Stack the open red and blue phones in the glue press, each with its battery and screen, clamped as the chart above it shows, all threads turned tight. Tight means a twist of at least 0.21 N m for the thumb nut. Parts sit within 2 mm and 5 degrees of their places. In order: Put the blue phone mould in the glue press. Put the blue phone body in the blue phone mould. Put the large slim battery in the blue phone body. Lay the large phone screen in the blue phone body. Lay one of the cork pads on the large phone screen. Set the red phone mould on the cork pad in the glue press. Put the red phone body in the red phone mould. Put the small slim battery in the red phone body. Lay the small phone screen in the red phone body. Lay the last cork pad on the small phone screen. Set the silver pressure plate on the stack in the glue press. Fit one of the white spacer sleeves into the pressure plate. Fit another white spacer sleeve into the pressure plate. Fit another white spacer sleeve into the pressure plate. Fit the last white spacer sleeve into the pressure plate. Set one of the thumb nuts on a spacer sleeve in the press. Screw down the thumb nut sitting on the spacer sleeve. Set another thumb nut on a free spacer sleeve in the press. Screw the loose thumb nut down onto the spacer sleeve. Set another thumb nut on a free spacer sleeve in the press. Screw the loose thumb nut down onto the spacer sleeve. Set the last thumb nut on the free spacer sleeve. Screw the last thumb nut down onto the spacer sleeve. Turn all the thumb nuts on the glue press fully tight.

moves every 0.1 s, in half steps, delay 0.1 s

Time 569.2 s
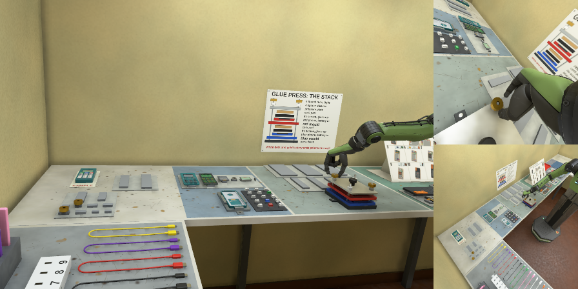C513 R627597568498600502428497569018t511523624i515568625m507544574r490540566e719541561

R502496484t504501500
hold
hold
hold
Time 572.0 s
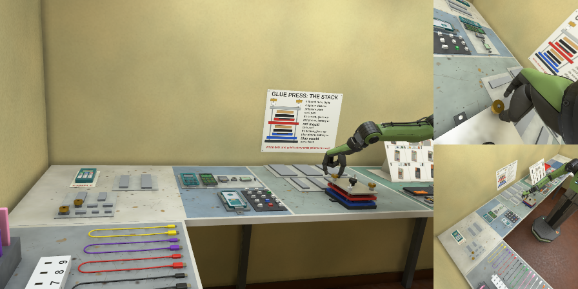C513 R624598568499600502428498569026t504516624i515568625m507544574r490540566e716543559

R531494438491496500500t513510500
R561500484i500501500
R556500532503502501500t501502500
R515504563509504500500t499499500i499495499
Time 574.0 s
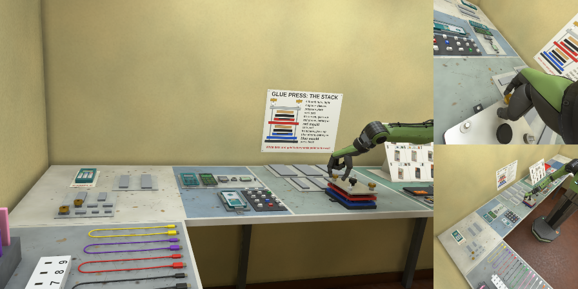C513 R629597562497600499426498567023t517524624i518580627m507544574r490540566e723540560

R478504569509506500500i497488498
R470496520503502501500t499500500
R488498468497498499500i500499500
R499496463i500501500
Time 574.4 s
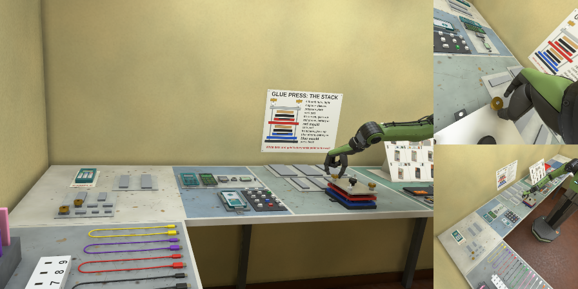C513 R627598568498600502427497568019t513523624i515568625m507544574r490540566e720541561

R499496483497500499500t502501500
R499500498
R501502502
hold
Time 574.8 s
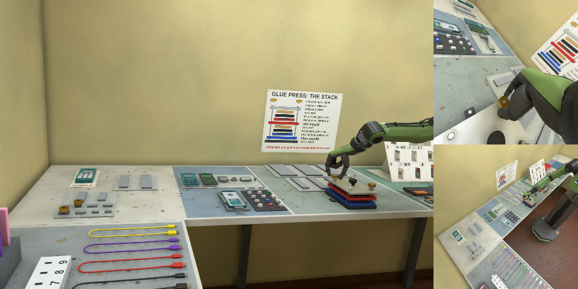C513 R627598566498600501427498568018t515524624i515569625m507544574r490540566e720542560

hold
R527500497
R545500502
R511500526503500501500i500499500
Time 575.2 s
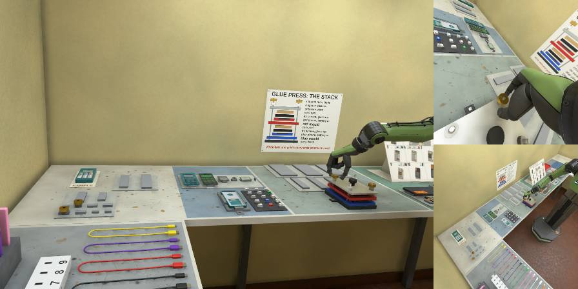C513 R632597566498600501427498568020t515524624i515573626m507544574r490540566e724539562

R460500542508502503500i500496500
R433500512503502501500
R443500471497500497500
R486496464496498500500
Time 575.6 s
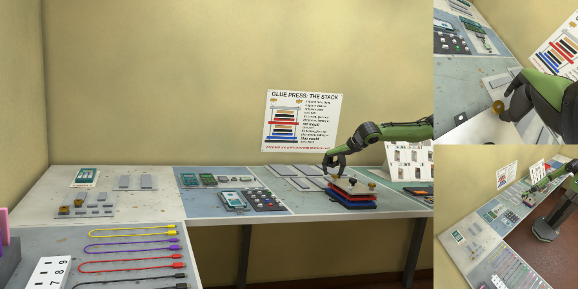C513 R624598569499600503427498569023t500519623i515570626m507544574r490540566e716543559

R523494479t516506501
R525494491t518510500
R512500497500500500500t507505500
R503500501t500501500
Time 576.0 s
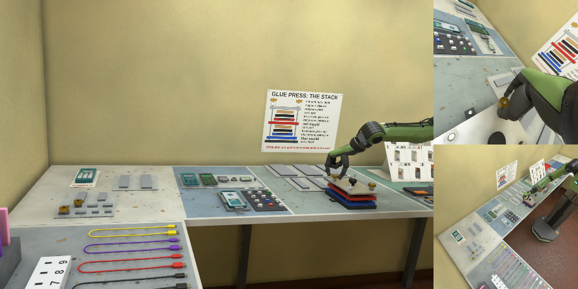C513 R627597565498600501427498568017t519526624i515570626m507544574r490540566e720542560

R503500501t497498500
Rt496498500
Rt498499500
hold
